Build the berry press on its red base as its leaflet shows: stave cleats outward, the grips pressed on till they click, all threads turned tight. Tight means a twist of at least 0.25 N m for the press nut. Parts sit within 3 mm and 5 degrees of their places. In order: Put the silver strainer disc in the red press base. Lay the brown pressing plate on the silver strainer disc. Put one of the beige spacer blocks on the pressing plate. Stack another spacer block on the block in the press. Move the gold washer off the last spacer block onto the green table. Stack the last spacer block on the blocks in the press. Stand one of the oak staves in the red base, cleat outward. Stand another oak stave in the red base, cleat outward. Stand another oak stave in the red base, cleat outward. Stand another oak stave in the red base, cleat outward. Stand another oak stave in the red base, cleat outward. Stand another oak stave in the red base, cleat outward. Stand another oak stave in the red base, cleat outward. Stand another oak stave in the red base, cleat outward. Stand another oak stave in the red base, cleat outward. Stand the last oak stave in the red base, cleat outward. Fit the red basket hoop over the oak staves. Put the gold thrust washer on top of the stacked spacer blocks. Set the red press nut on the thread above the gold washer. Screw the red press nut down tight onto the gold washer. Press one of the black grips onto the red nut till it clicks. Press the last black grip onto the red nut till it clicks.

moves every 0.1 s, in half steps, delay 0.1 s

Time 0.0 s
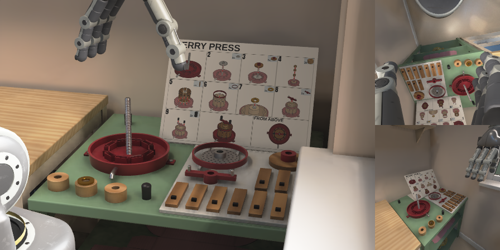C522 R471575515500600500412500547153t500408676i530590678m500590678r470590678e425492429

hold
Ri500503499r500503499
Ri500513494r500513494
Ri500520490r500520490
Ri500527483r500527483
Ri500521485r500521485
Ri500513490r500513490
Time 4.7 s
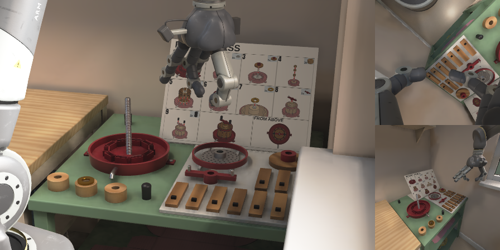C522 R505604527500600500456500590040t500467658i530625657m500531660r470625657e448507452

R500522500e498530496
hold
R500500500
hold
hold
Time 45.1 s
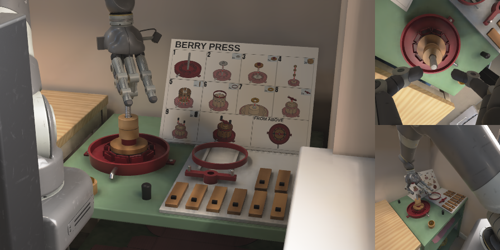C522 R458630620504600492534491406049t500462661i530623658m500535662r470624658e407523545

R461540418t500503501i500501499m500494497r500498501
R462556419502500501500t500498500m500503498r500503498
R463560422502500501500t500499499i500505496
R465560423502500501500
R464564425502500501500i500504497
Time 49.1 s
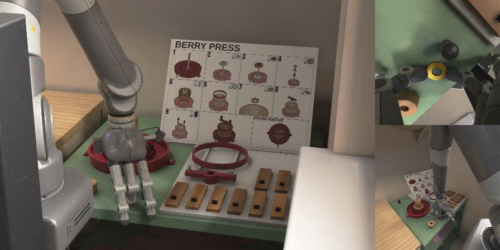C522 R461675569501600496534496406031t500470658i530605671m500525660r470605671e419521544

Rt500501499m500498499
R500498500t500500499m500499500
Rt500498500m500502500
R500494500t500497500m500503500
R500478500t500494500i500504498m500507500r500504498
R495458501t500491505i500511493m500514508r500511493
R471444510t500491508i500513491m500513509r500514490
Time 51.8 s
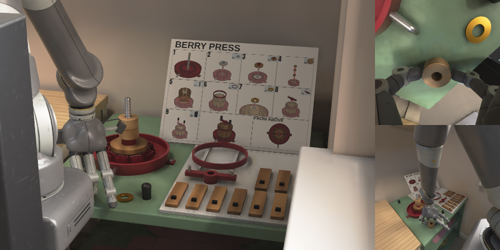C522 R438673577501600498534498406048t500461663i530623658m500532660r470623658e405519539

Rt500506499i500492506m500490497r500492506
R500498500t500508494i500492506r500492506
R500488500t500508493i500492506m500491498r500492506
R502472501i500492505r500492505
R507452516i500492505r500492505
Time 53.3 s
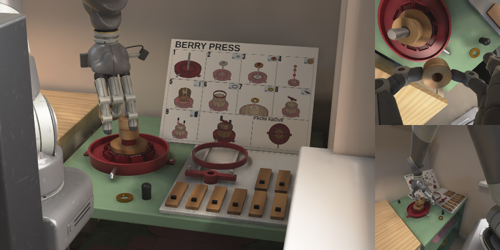C522 R453632609501600498534498406045t500463659i530595676m500532660r470594676e408518536

R536454580
R531490565
R521522543
R511522521
R503508507
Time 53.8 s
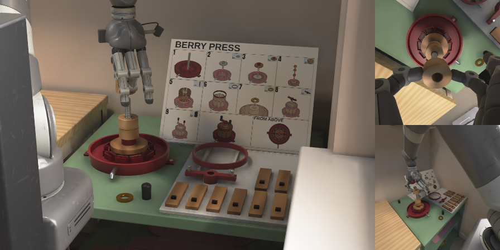C522 R461628625500600497534497406045t500463659i530595676m500532660r470594676e410525549

R500500500
hold
hold
R500504500492500493500
R500512500486500489500
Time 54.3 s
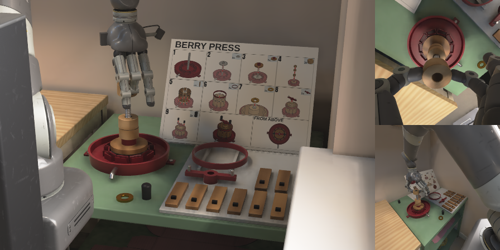C522 R461628625501600498534497406045t500463659i530595676m500532660r470594676e409526550

R498522503489500491500
R501528503
R501542498
R501556498
R500552500
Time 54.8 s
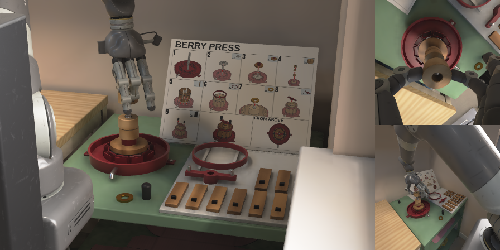C522 R461637626506599491534490406045t500463659i530595676m500532660r470594676e407531555

R500536500
R501518498
hold
hold
hold
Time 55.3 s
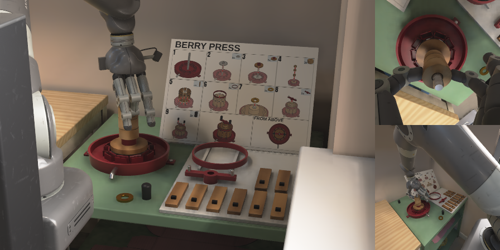C522 R461644626506599491534490406045t500464659i530595676m500532660r470594676e407533557

Rt500505499m500492498
R500498500t500502499m500497499
Rt500499501m500501500
R500496500t500498504m500502500
R500486500t500498505m500503501
R500472500t500497505
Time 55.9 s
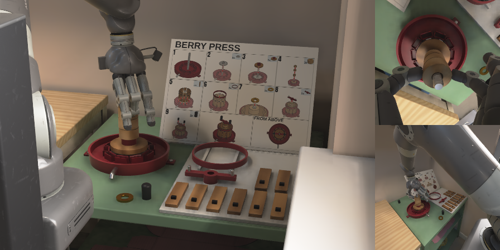C522 R461643626506599491534490406050t500461662i530595676m500534661r470594676e407533556

R500448500i500504498m500503503r500504498
R500432500t500500499i500514493m500502503r500513493
R500452500t500501497i500520489r500522488
R500486500i500519488
R500502500497500501500i500514489r500512492
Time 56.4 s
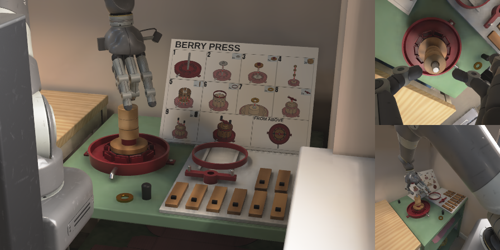C522 R461630625506599492534490406055t500460664i530611668m500538664r470611667e408529552

R500502500i500510492r500510492
hold
R503498495500498500500t500502497i500504497m500496496r500506495
R516486465502486501500t500511496m500488496
R528476433503472502500t500511496m500488496r500501499
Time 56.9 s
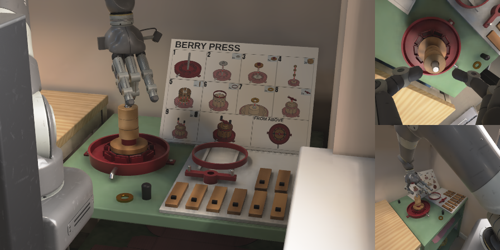C522 R462630624506599491536489407050t500462661i530625657m500535662r470624657e408527550

R536490412502466504500m500491499
R538514409501468503500t500505499m500494499
R539530412501468503500t500504500m500495500
R539534412502468501500t500503500m500498499
R539538412502468501500t500507497i500497502m500491495r500495504
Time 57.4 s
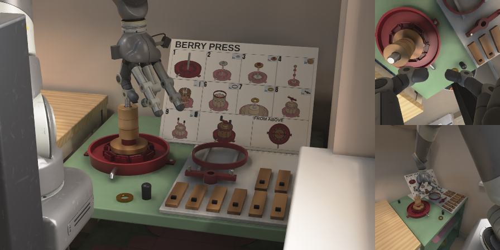C522 R472632601506600496563493423026t500473658i530625657m500522660r470624657e417515534

R535542414501468503500t500503500i500500499m500498500r500501500
R537544415501468503500t500499500i500501499m500499500r500501499
R536546417501468503500t500505498i500497503m500492497r500497503
R535550418499468502500t500501501i500501500m500502502r500501499
R534556420499468502500t500503500i500499501m500497500r500499501
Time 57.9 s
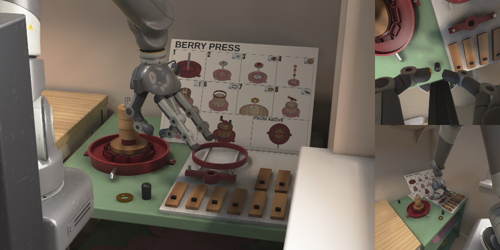C522 R482645578504600499584496446014t500478656i530623659m500515657r470622659e426512527

R533562426501468503500t500499502i500502498m500505503r500503498
R531566432501468503500
R523574451499474502500
R513574471500480500500
R505546487m500501500
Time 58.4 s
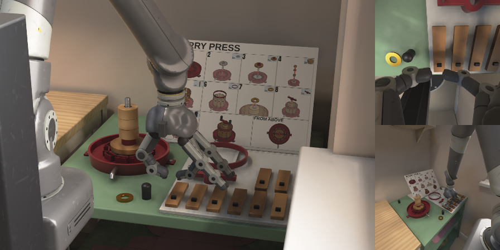C522 R490664561501600499596498472018t500478658i530624657m500519660r470623658e438516534

Rr500502498
R498498499
R500500500500500500500
hold
Rr500503497
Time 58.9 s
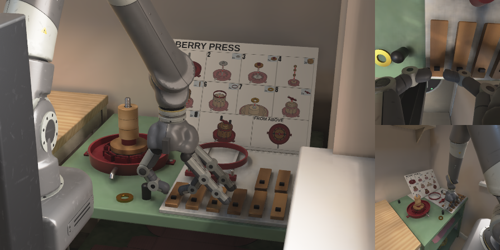C522 R490667559502600499597498475019t500477658i530624657m500520660r470623659e439517534

Rt500505500m500496500r500502498
R500506500m500495500
R500512500t500505500m500495500
R500512500t500504500m500495500
R499508502t500504500m500495500
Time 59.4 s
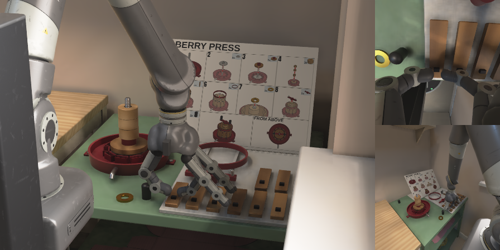C522 R490669559502600499597498475010t500482658i530624657m500515660r470622660e440518536

R499504502t500504500m500495500
R500504500t500504500m500495500
Rt500500498i500499501m500497498r500502498
Rt500501498i500494505r500499501
Ri500493506r500498502
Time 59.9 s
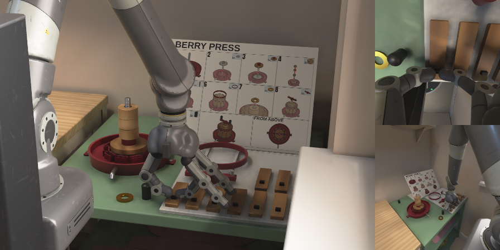C522 R490670560502600499597498475005t500484658i530623659m500512660r470621661e440518536

R500502500t500501499i500492506r500497502
Ri500493506r500497502
Ri500494504r500498502
Rr500495504
Ri500499500r500495503
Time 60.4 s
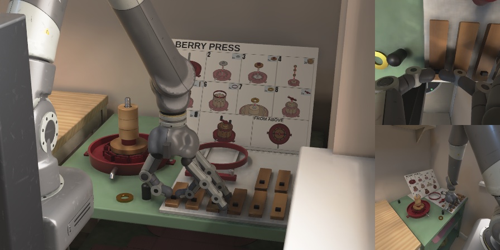C522 R490670560502600499597498475005t500484658i530612667m500512659r470616664e440518536

R500498500i500499501r500498501
R500492500r500499501
R500482500r500498501
R500472500
R500462500
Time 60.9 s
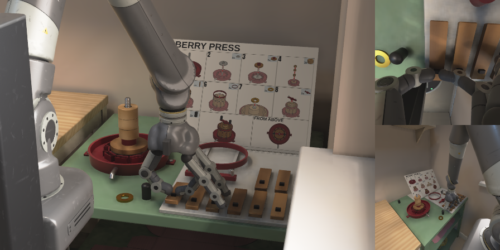C522 R490666560502600500597498475005t500484658i530611668m500512659r470611668e438516534

R500456500
R500452500
R500454500
R500458500
R500464500
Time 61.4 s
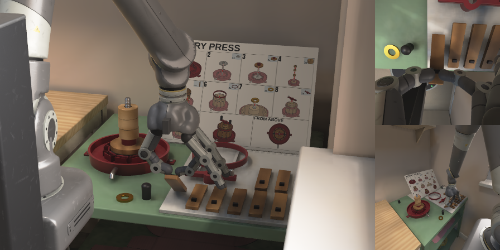C522 R490654559502600500597498475005t500484658i530611668m500512659r470610667e433511524

R500470500
R500474500
R500478500
R500482500
R500490500
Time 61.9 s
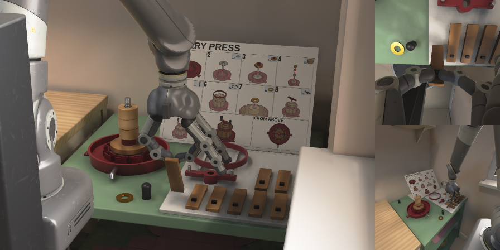C522 R490647559502600500597498475005t500484658i530611668m500512659r470610667e432509518

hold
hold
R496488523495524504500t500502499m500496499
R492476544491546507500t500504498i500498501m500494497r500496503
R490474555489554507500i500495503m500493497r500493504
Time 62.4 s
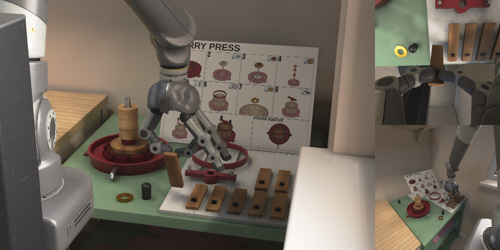C522 R489644564499600496591499458005t500484658i530610668m500512660r470610668e431510521

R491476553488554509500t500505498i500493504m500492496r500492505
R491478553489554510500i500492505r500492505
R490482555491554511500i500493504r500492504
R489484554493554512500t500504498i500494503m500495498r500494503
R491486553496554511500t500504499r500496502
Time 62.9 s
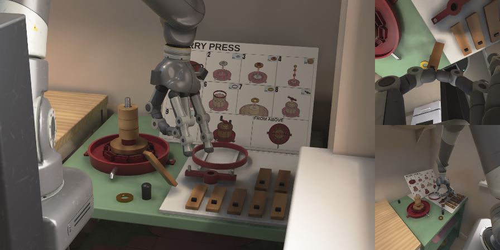C522 R486638579486599490557500418000t500487657i530600674m500506657r470598675e429516536

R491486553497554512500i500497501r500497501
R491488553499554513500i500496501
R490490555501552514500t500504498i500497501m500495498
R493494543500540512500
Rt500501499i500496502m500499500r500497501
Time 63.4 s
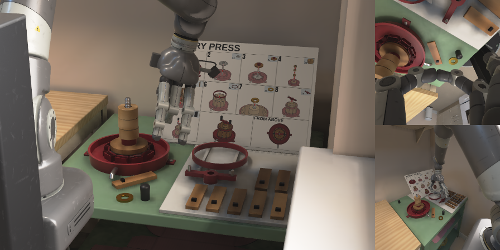C522 R483635593472596498512502401000t500488657i530595676m500507658r470594676e431522545

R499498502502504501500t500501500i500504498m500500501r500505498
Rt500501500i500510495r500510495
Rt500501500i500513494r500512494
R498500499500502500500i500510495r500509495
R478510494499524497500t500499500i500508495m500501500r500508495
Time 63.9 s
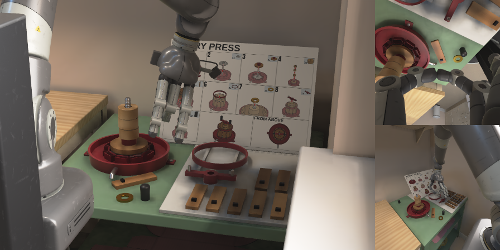C522 R483635593471596499510502400000t500487658i530606671m500508659r470605671e431522545

R451522485497550493500t500495500i500512492m500507501r500512492
R440540480493564491500t500493501i500515489m500510501r500513491
R445558483493568491500t500493500i500513490m500510500r500511492
R452570487492566493500m500506500r500508493
R454570487492566493500r500506495
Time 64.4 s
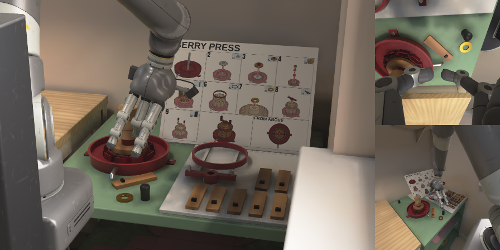C522 R469648590480598508454498411015t500480658i530624658m500518660r470621660e417520542

R454570487491568495500
R456572488490566497500
R466572491492554498500
R476568493495540497500
R487544495497522498500
